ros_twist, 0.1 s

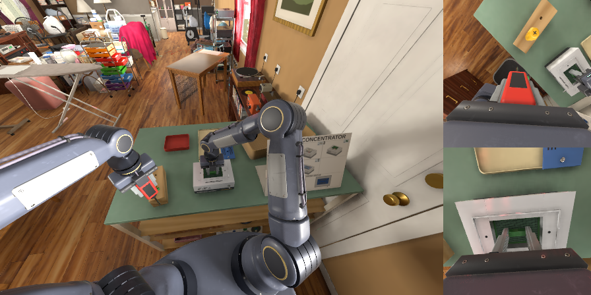R 468 -71 76, 0 0 -100, -11 -99 0, 35. L 331 176 275, 0 0 -100, 57 -82 0, 42. Base. Camera 41 -10 736, 65 -17 -74, -24 -97 0

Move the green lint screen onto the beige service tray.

right_twist: {linear: {x: 0.001, y: 0.004, z: 0.050}, angular: {x: 0.00, y: 0.00, z: 0.00}}
right_gripper: {position: 0.024}
left_twist: {linear: {x: 0.000, y: 0.000, z: 0.000}, angular: {x: 0.00, y: 0.00, z: 0.00}}
left_gripper: {position: 0.028}
cmd_vel: {linear: {x: 0.000, y: 0.000}, angular: {z: 0.00}}
